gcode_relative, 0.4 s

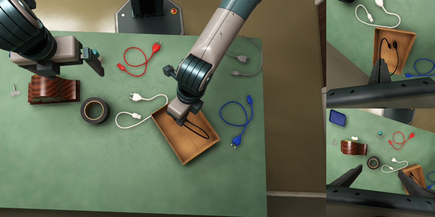R 704 -199 354, 0 0 -100, 0 100 0, 128. L 852 96 200, 36 -8 -93, -65 69 -31, 4. Camera 903 27 906, -14 2 -99, 9 100 0

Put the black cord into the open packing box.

T2 G91 G1 X-0.1 Y-8.6 Z-64.0 A8.9 B2.1 C-25.0 S0.0
